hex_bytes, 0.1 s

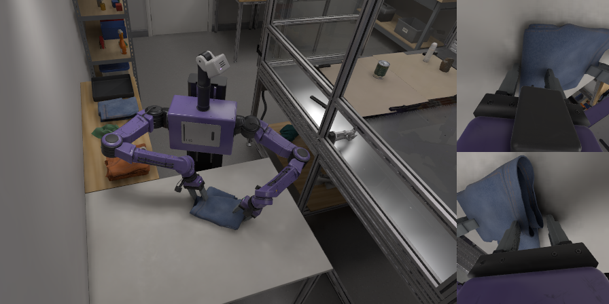R -42 1300 990, 38 91 -19, -82 42 39, 55. L 155 1300 899, -38 91 18, -82 -42 38, 55. Base. Camera 1329, 5 70 71, 100 -7 0

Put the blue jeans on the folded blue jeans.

7F87E881580080080082F7FC814816800800800838800800800
